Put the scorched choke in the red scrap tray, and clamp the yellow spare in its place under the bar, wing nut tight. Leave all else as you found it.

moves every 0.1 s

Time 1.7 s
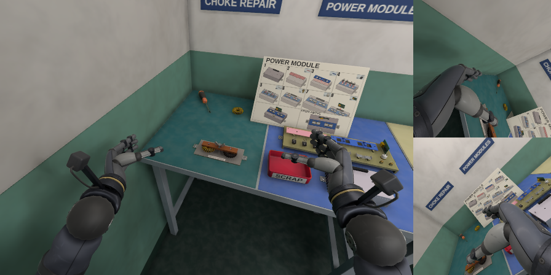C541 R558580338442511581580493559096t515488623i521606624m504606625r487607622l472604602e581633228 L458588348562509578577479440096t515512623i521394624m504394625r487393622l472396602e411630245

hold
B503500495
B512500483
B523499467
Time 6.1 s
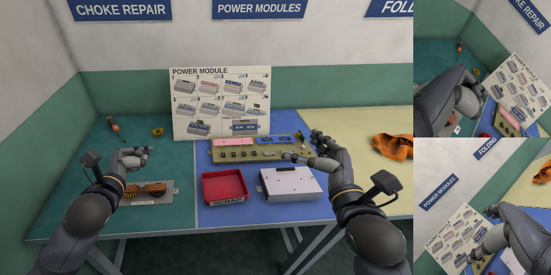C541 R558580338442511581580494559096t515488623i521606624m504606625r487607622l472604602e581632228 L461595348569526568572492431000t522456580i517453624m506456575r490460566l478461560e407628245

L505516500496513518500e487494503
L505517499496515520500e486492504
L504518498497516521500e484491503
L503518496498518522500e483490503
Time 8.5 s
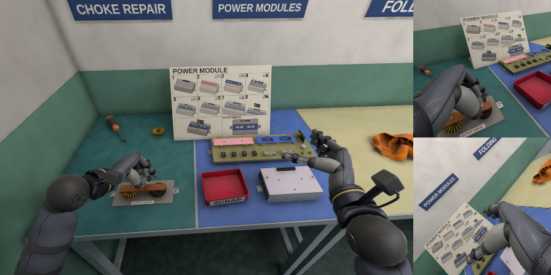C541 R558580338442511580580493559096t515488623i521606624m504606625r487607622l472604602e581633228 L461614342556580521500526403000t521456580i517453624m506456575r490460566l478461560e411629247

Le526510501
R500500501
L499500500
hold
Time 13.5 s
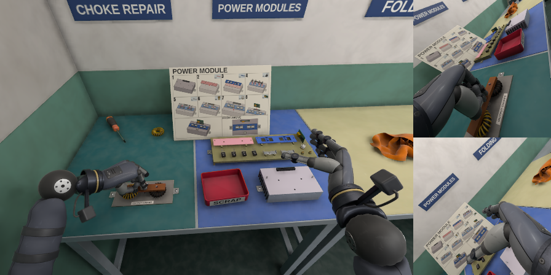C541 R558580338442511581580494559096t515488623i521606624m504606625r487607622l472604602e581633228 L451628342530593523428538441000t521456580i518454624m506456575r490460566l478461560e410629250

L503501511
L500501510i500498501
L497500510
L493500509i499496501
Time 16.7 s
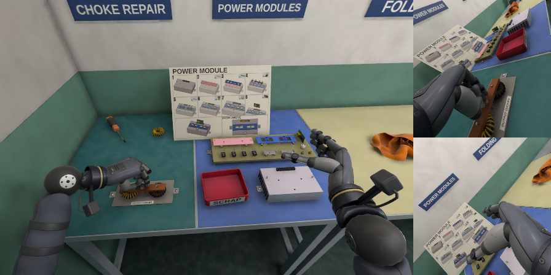C541 R558580338442511581580494559096t515488623i521606624m504606625r487607622l472604602e581633228 L452628345529593523428538441000t521456580i517453624m506456575r490460566l478461560e410628252

Li499497501
L498499502
L495500508e502500507
L489499513
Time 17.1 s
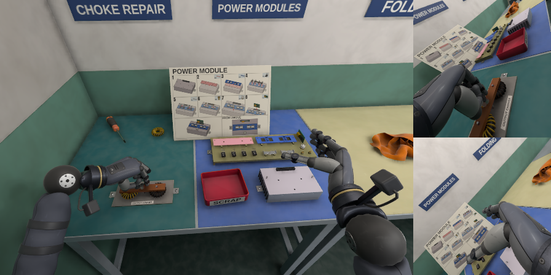C541 R558580338442511581580493559096t515488623i521606624m504606625r487607622l472604602e581633228 L451628346530593524428538441000t521456580i517453624m506456575r490460566l478461560e410628253

L481499511i500499500
L475500504i499500500
L477500494i500502499
L483500486
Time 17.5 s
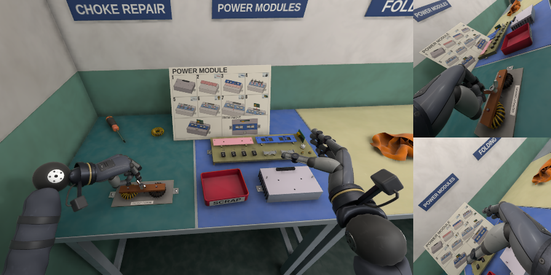C541 R558580338442511580580494559096t515488623i521606624m504606625r487607622l472604602e581633228 L443628347530592524428538441000t521456580i517449625m506456575r490460566l478461560e407627253

L494499482i501505498
L505499482i501506498
L516500487i501507498
L523500494i501507498
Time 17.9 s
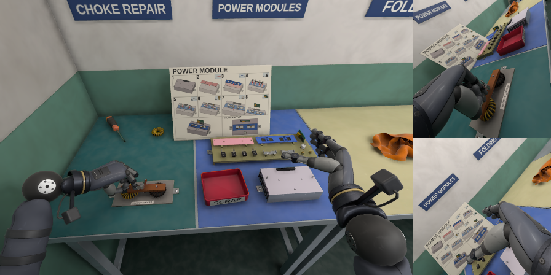C541 R558580338442511581580493559096t515488623i521606624m504606625r487607622l472604602e581633228 L444627340529593524429538441000t521456580i517453624m506456575r490460566l478461560e407627247

L524500504i501505498e513505508
L521499512i501503498
L510499517
L500500519i499497502
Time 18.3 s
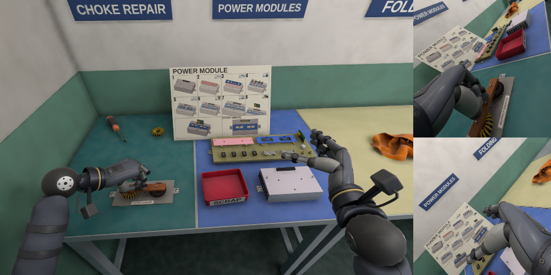C541 R558580338442511581580493559096t515488623i521606624m504606625r487607622l472604602e581633228 L452627343529593524428538441000t521456580i519463619m506456575r490460566l478461560e411629252

R500500500 L487500517
L475500513
L470502505i500499500
L473503494i500501499
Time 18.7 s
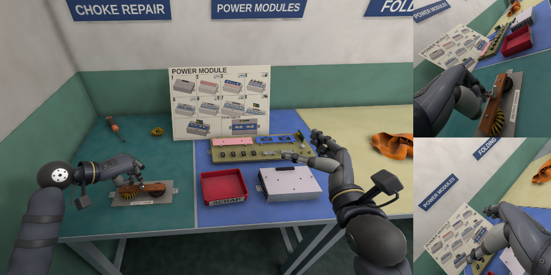C541 R558580338442511581580494559096t515488623i521606624m504606625r487607622l472604602e580633228 L446627348530593524428538441000t521456580i518455624m506456575r490460566l478461560e407627254

L484501485i500501499
L497499480
L510498483i500499500
L519500490e510506493
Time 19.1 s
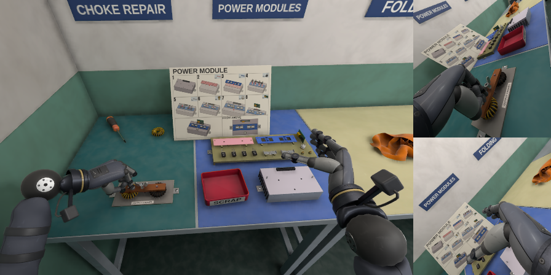C541 R558580338442511581580493559096t515488623i521606624m504606625r487607622l472604602e581633228 L443627341530592524429538441000t521457580i518456623m506456575r490460566l478461560e406627248

L523500499
L522500506i500498501
R500500500 L515499513
L507500518
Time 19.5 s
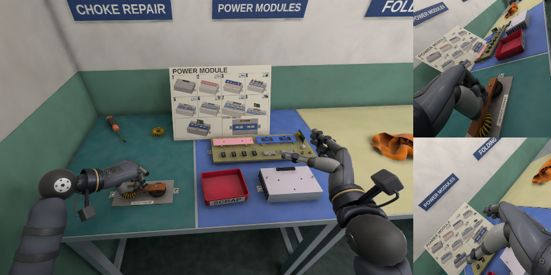C541 R558580338442511581580493559096t515488623i521606624m504606625r487607622l472604602e581633228 L451627342529593524428538441000t521456580i518455624m506456575r490460566l478461560e410629251

L495500518i499497501
L485500515
L482499509i499495502
L483499504i499496501
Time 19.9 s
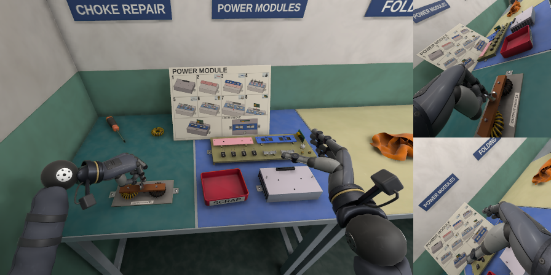C541 R558580338442511581580494559096t515488623i521606624m504606625r487607622l472604602e580633228 L448627349530593523428538441000t521456580i517452625m506456575r490460566l478461560e409627256

L486499499
L489499496
L493496497i500504499
L497491499i500503499
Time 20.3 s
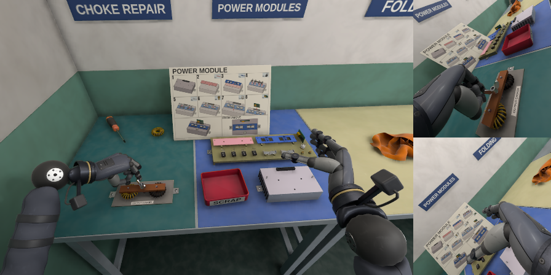C541 R558580338442511581580494559096t515488623i521606624m504606625r487607622l472604602e581633228 L444626348530593524429538441000t521456580i516447626m506456575r490460566l478461560e407626255

L499484500i500504499e499498507
L500481499i500504499
L500483499i500501500
L500489500
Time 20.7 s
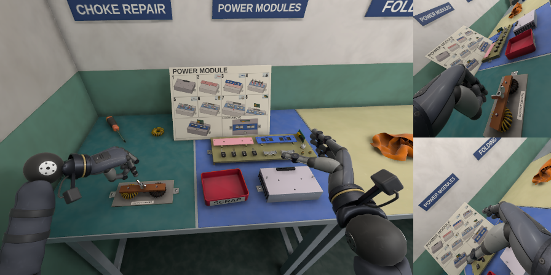C541 R558580338442511581580493559096t515488623i521606624m504606625r487607622l472604602e581633228 L443619348529593524429538441000t521456580i517452625m506456575r490460566l478461560e406625258

L500495500
L500498500
hold
hold
hold
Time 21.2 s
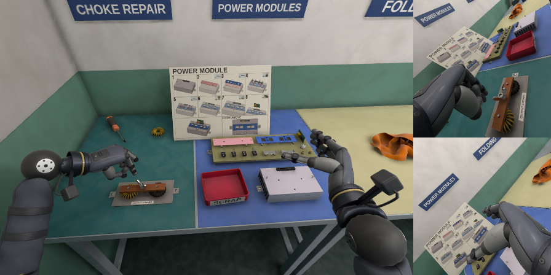C541 R558580338442511581580493559096t515488623i521606624m504606625r487607622l472604602e581633228 L443618348530593524428538441000t521456580i517453624m506456575r490460566l478461560e405624259

Lt499500508i499490503m500500504
Lt498508528i499473505m499496521
Lt495531542i501456503m499474543
Lt495549534i506456498m500449544
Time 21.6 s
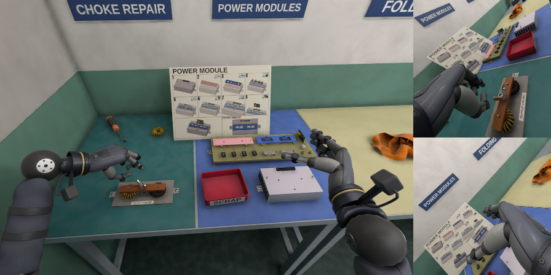C541 R558580338442511581580493559096t515488623i521606624m504606625r487607622l472604602e581633228 L443618348530593524428538441026t518472618i517419629m505444610r490460566l478461560e405624258

Lt496547515i505472497m501448527l501500500
Lt499526500i504484496m501464507
Lt500512497i503491497m501482499
Li502494498
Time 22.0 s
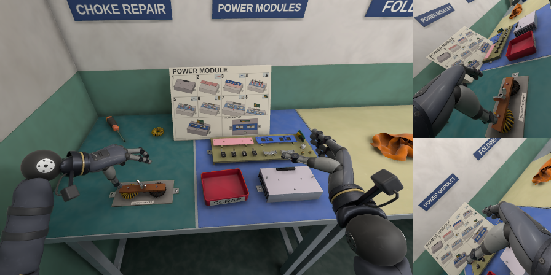C541 R558580338442511581580493559096t515488623i521606624m504606625r487607622l472604602e581633228 L443618348530593524428538441096t516509624i522397625m506397625r490460566l479461560e405624258

Lm500496500
hold
hold
L502500500498498502500t499490502i500508502m500504500
L503501499496497504500t499483502i500516502m500512500
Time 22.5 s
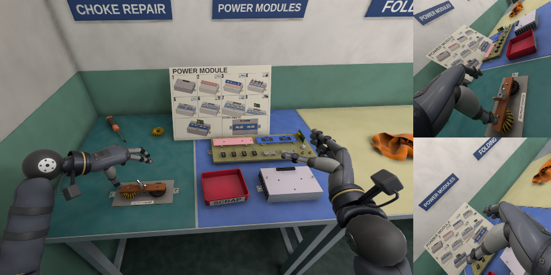C541 R558580338442511581580493559096t515488623i521606624m504606625r487607622l472604602e581633228 L444618348528593523429536440096t515510623i523396625m506394625r490460566l479461560e405624259

L504502498494495506500t500484501i500515501m500512500
L506503497492493508500t500489500i500510500m500512500
L507503497491493509500t500490500i500509500m500512500
L507503497490493510500t500493500i500510500m500512500
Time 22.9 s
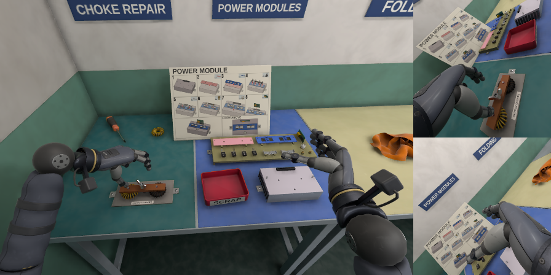C541 R558580338442511581580493559096t515488623i521606624m504606625r487607622l472604602e581633228 L446619346514598512432519429062t515490625i523415626m506413625r490460566l479461560e404623262

L507503497490492510500t500494500i500510500m500512500
L507503497491492509500t500496500i500503500m500505500
L505502497494494506500i500503500m500504500
L503501498496496504500t500497500m500502500
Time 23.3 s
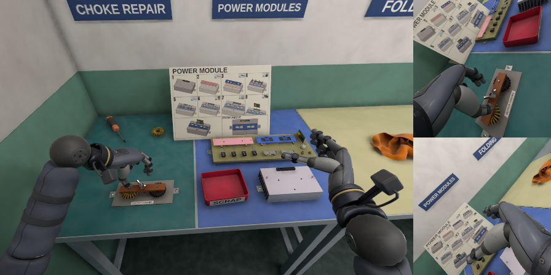C541 R558580338442511581580494559096t515488623i521606624m504606625r487607622l472604602e581633228 L448621344502600502439502421049t515485625i523422626m506421625r490460566l479461560e404620268

Lt500495499i500505499m500504499l500500499
L501500500499500501500t500499500i500501500m500501500l501500500
Ll501500500
Ll500500501
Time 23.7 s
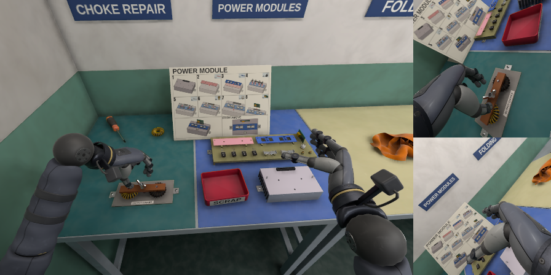C541 R558580338442511581580494559096t515488623i521606624m504606625r487607622l472604602e581633228 L448621344500600500439500421046t515484625i523423626m506423625r490460566l479461559e404620270

Lt500496500i500505500m500504500
L500502500t500495500i500506500m500505500
L501505499t500494500i500506500m500505500
L501508499500501500500t500495500i500506500m500505500
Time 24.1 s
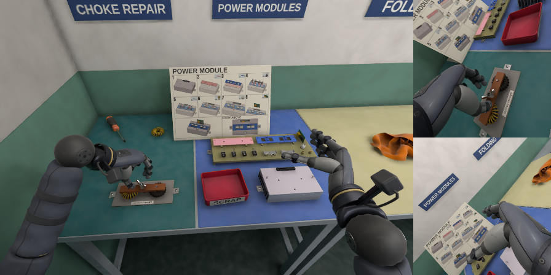C541 R558580338442511581580493559096t515488623i521606624m504606625r487607622l472604602e581633228 L448622344500600500439500421035t515479625i523430626m506428625r490460566l478461560e404620269

L501509499t500495500i500507500m500505500
L500509499t500495500i500507500m500505500
L500509500t500495500i500507500m500505500
L500508500t500495500i500507500m500505500
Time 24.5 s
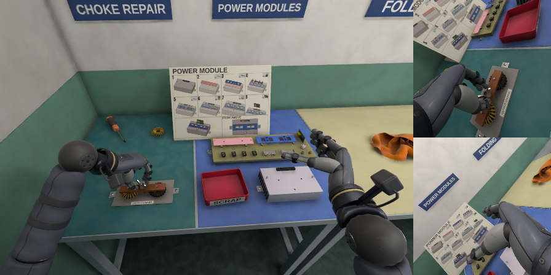C541 R558580338442511581580493559096t515488623i521606624m504606625r487607622l472604602e581633228 L448626344500600500438500421023t515474625i523437626m506433625r490460566l478461560e404621267

L500506500t500495500i500507500m500505500
L500503500t500495500i500507500m500505500
Lt500494500m500505500
Lt500494500i500501499m500505500
